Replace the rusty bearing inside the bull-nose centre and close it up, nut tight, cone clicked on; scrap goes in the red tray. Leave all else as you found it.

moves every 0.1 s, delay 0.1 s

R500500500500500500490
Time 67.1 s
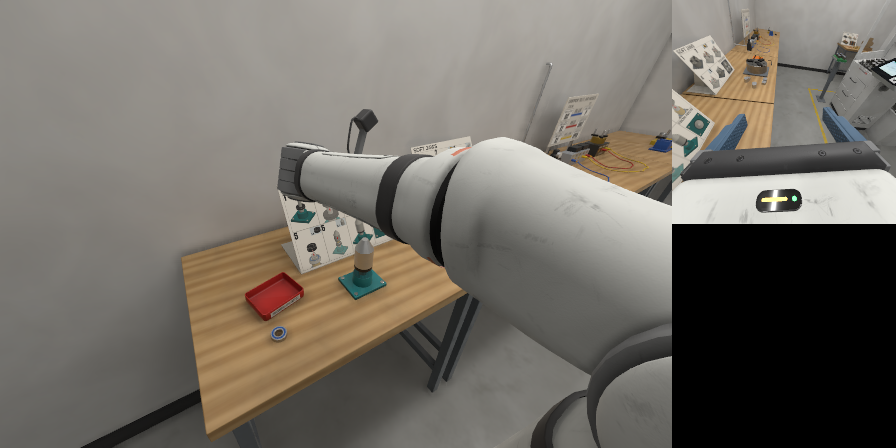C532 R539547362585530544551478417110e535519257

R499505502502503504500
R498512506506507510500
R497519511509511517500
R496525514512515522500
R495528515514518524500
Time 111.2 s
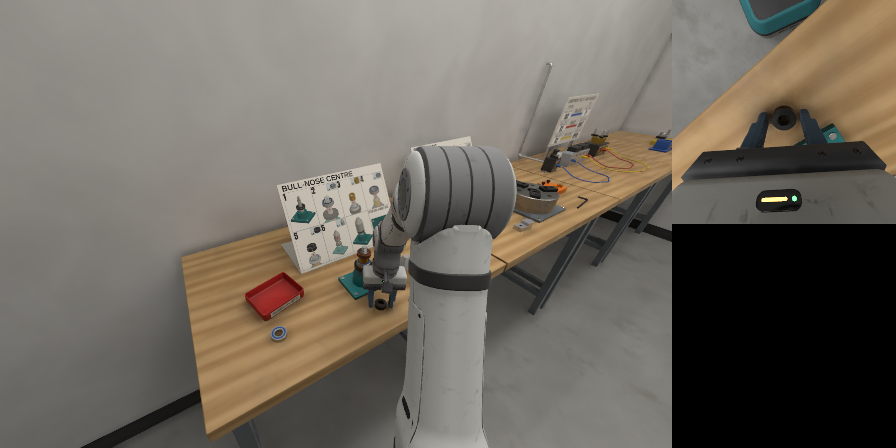C532 R531648383500600500400500503046e529527312

R491456514509498500500
R488452521511497500500
R486450525511497500500
R485451526511497500500
R484458530511496501500
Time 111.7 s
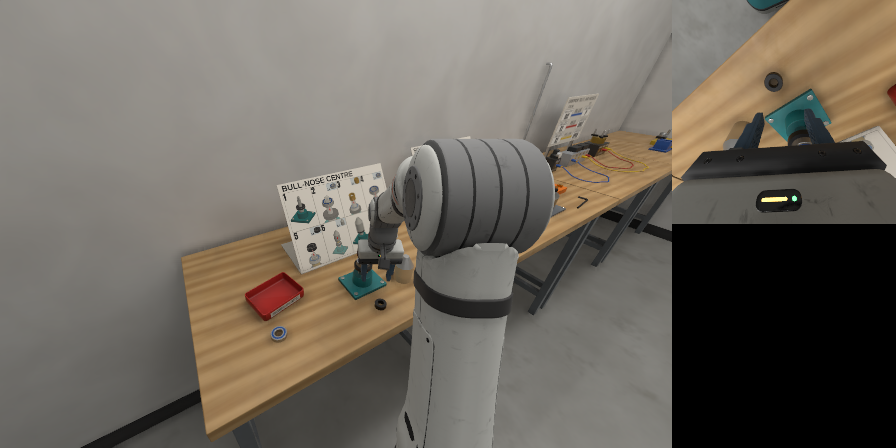C532 R526624393500599517400500498058e527522300

R484469533511496501500
R489493529509498500500
R494514520506499500500
R498517510
R500509504
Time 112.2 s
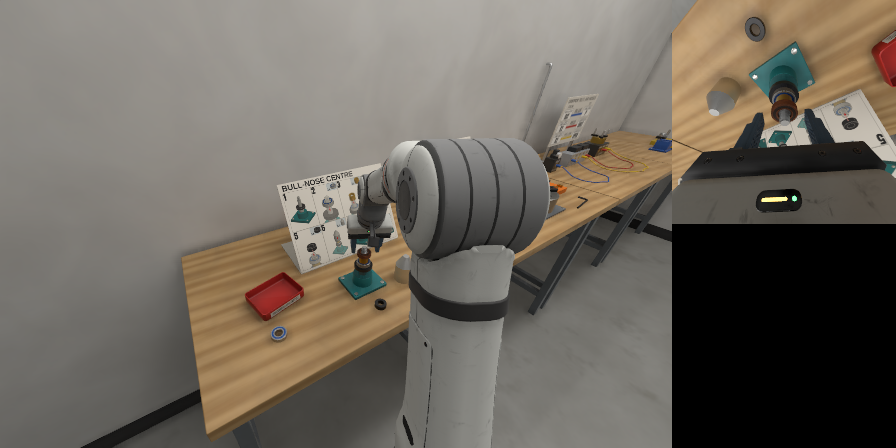C532 R520618406498595532400500494058e526523303

R500503501501500500500
R500501500
hold
R500499500500500500460
R500499500500500500460
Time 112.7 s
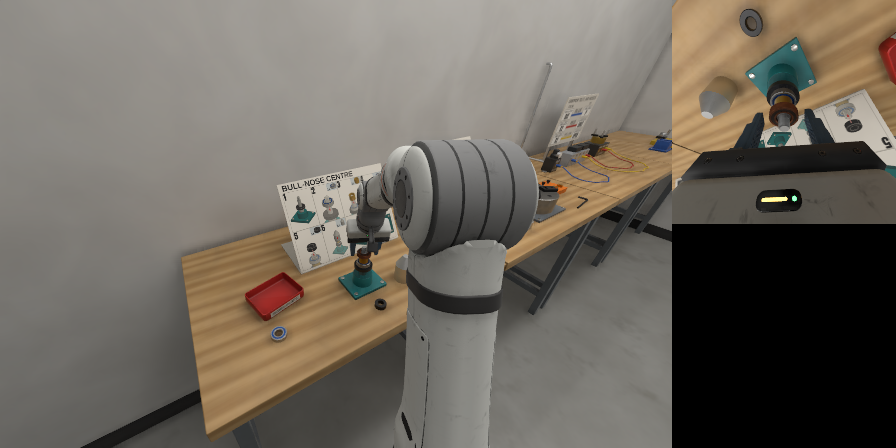C532 R520619407498595532400500493055e526523304

R500500500500500500460
R500500500500500500460
R500500499500500500490
R500500500500500500490
R500500500500500500490
hold
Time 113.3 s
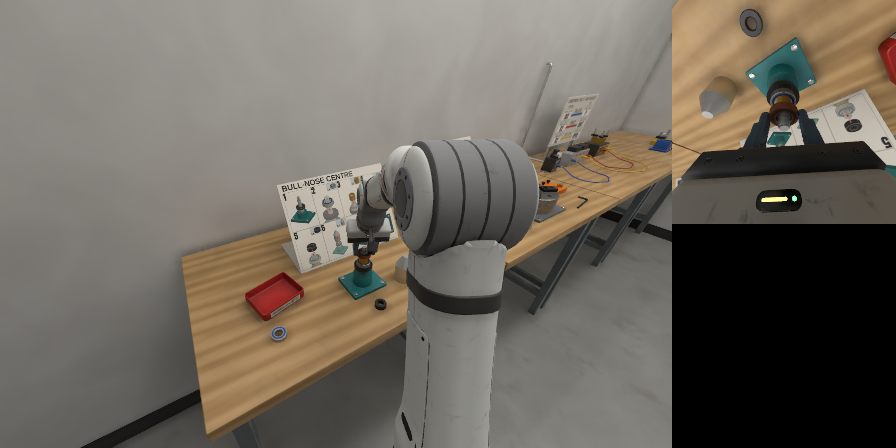C532 R520619407498595532400500493041e526523304

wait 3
R500489500
R500478500
R500474499
R500478500
R500486501
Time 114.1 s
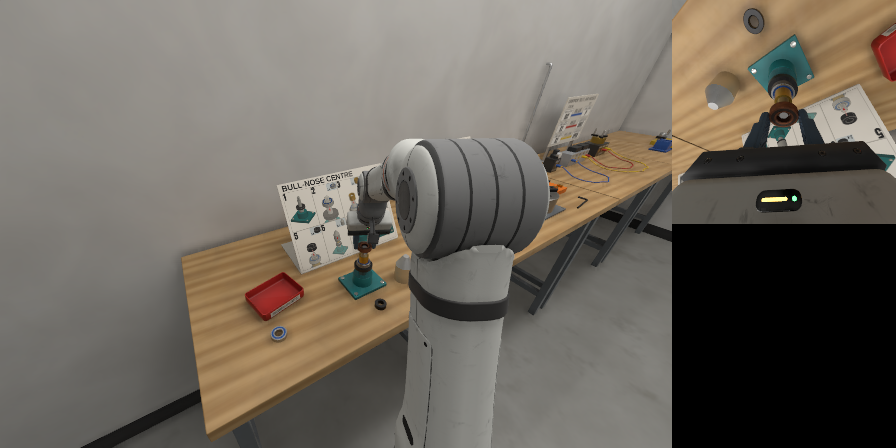C532 R520609407498595533400500493041e526522300

hold
hold
hold
R492494497500499500500
R482490495500496500500
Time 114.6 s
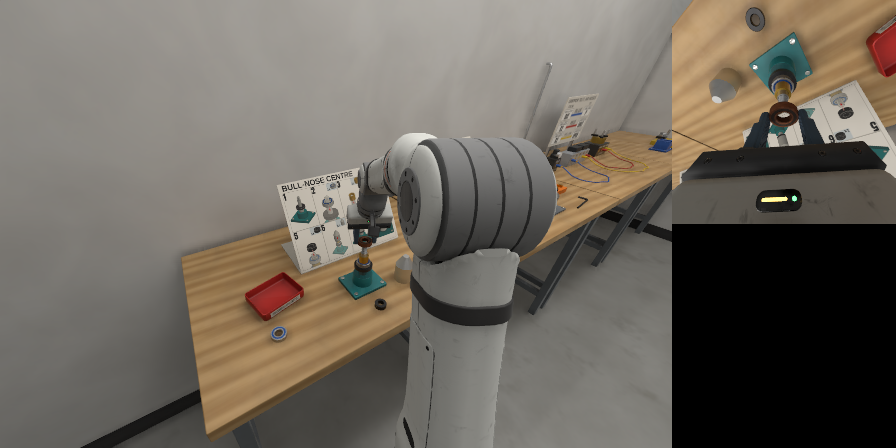C532 R519607406498595532400500493041e526522299

R468498492500493500500
R458512491500491501500
R453519490500490501500
R453519489500490500500
R453519488500490500500
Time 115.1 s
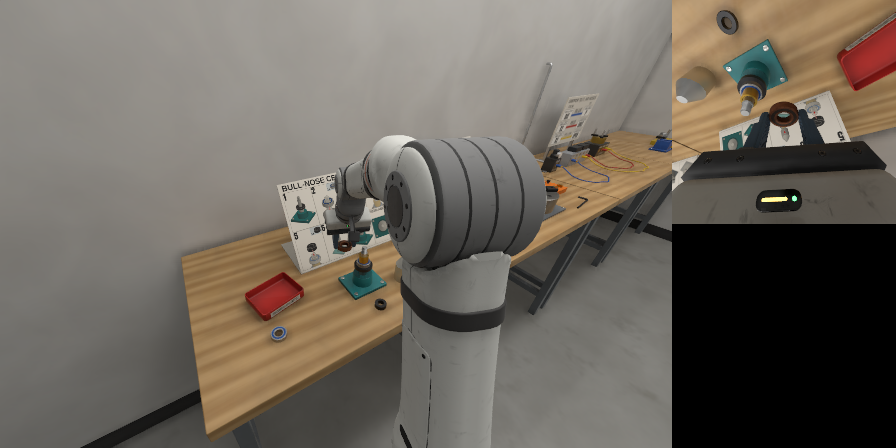C532 R500612402493595532402500479041e521522299

R453520489500490501500
R453519489500489501500
R454519489500489501500
R454519488500490500500
R453519489500490500500
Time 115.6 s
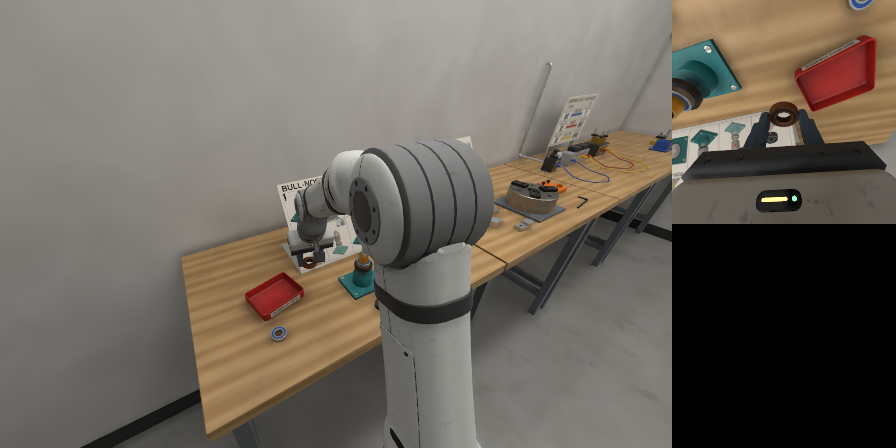C532 R473623396487595530409500460041e513524303

R454520489500490501500
R457521490500491501500
R470522492500494501500
R483522496500497500500
R494514499
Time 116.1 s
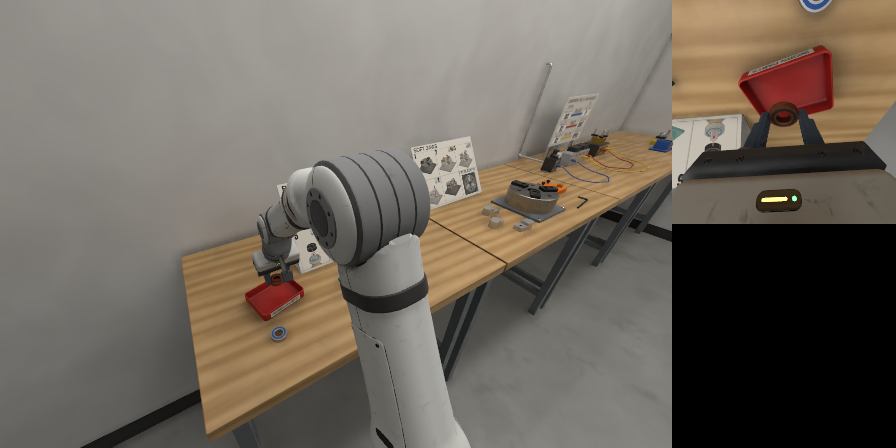C532 R454635391483594528415500448041e505528309

hold
hold
hold
R500508497500499500500
R499517495
